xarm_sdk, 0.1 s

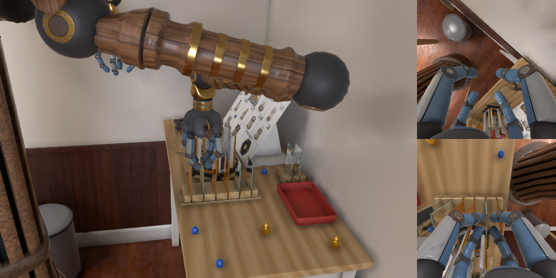R 463 -112 138, 0 0 -100, -31 95 0, 27, tips 0 -24 179, 23 0 178, 0 23 178, -24 0 178. L 466 491 299, 1 0 -100, 57 82 0, 66, tips 0 43 179, 42 0 179, 0 -42 179, -42 0 179. Camera -122 -893 694, 55 71 -44, 80 -60 3
right.set_servo_cartesian([463.0, -112.2, 138.4, -179.9, -0.2, -162.0])
right.set_gripper_position(119)
right.move_thumb(0.0, -23.9, 179.0)
right.move_index(22.8, 0.0, 178.2)
right.move_middle(0.1, 23.1, 178.2)
right.move_ring(-23.9, -0.2, 178.2)
left.set_servo_cartesian([465.5, 490.9, 299.4, -180.0, 0.4, 145.2])
left.set_gripper_position(286)
left.move_thumb(0.0, 42.9, 179.1)
left.move_index(42.4, 0.0, 178.9)
left.move_middle(0.0, -42.4, 178.9)
left.move_ring(-42.4, 0.0, 178.9)

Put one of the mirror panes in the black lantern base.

right.set_servo_cartesian([463.4, -112.8, 137.9, -179.9, -0.2, -162.0])
right.set_gripper_position(83)
right.move_thumb(0.0, -18.5, 178.8)
right.move_index(19.0, 0.0, 178.9)
right.move_middle(0.2, 19.4, 178.9)
right.move_ring(-20.6, -0.2, 178.9)
left.set_servo_cartesian([465.6, 491.0, 299.3, -180.0, 0.4, 145.2])
left.set_gripper_position(287)
left.move_thumb(0.0, 43.0, 179.4)
left.move_index(42.7, 0.0, 179.0)
left.move_middle(0.0, -42.7, 179.0)
left.move_ring(-42.7, 0.0, 179.0)
